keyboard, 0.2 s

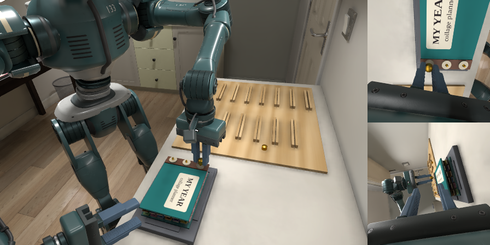R -123 417 304, 77 14 63, -7 99 -14, 40. L 20 444 485, 0 100 -1, -86 0 52, 15. Base. Camera 521, -3 56 83, 100 6 0

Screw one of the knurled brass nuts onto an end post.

L> a1 s1 x15
